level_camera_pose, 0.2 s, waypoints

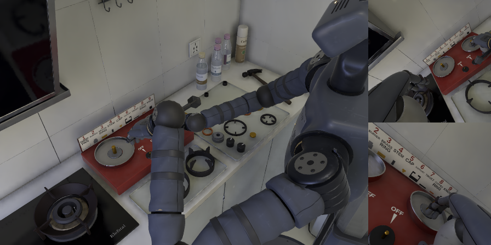R -100 941 985, -24 93 27, -63 -36 69, 50, tips 13 16 122, 24 81 125, 6 81 125, -10 40 66, -21 39 59. L -109 661 619, 0 100 0, 69 0 -72, 96, tips 15 12 123, 21 -106 124, 4 -106 125, -13 -107 122, -28 -104 102. Base. Camera 1026, -2 67 74, 100 3 0
R475735496476593527437464569050t500500500i500500500m500500500r500500500l500500500 L473665405500600500569500428096t500500500i500500500m500500500r500500500l500500500 B500500500

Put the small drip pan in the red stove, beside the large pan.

R476730497476593527437464569054t499496501m500501500
